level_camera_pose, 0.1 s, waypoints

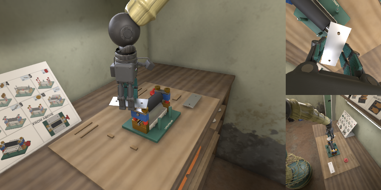R -65 294 500, -5 100 7, -15 7 -99, 51. Base. Camera 464, -3 48 87, 100 5 0
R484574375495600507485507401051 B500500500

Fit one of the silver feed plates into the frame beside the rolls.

R496573377493599511520512403041
